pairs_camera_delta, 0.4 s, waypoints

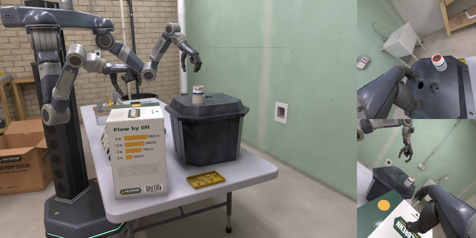R -202 -130 1089, 42 81 42, 81 -54 22, 67, tips 15 6 125, 24 88 125, 7 87 125, -10 40 66, -21 39 59. L 60 -259 1375, 2 97 26, -84 -12 52, 51, tips 15 -15 125, 24 -80 126, 6 -81 125, -10 -40 65, -21 -39 59. Base. Camera 1107, -4 -96 -28

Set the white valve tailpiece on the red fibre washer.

R: position x=+0 y=+0 z=+0 grip=+1 thumb thumb_x=+1 thumb_y=-1 thumb_z=-1 index index_x=+0 index_y=+0 index_z=+1 middle middle_x=-1 middle_y=+0 middle_z=+0 ring ring_x=+0 ring_y=+0 ring_z=+0 little little_x=+0 little_y=+0 little_z=+0 | L: position x=-26 y=-10 z=+146 rotation rx=+0.0 ry=-12.2 rz=-3.2 grip=-3 thumb thumb_x=+0 thumb_y=+1 thumb_z=+0 index index_x=+0 index_y=+3 index_z=+0 middle middle_x=+0 middle_y=+3 middle_z=+0 ring ring_x=+0 ring_y=+0 ring_z=+1 little little_x=+0 little_y=+0 little_z=+1 | base forward=+0 left=+0 turn_left=+0.0
